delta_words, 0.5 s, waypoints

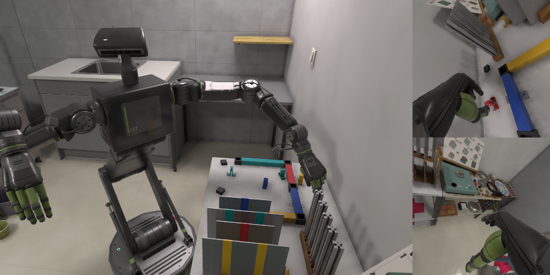R -430 485 510, 0 100 0, 61 0 -80, 96, tips 15 -12 123, 21 106 124, 4 106 125, -13 107 122, -28 104 102. L 416 696 804, 30 95 5, -19 0 98, 15, tips 15 -26 124, 15 -68 125, 6 -44 74, -10 -40 66, -22 -39 60. Base. Camera 793, 0 50 87, 100 0 0

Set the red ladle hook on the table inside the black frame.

R right 0 tipaway 0 L right 32 down 37 near 3 tipaway 1 cw 6 tipright 2 open 1t500500500i500500500m500500500r500500499l501500500 B500500500
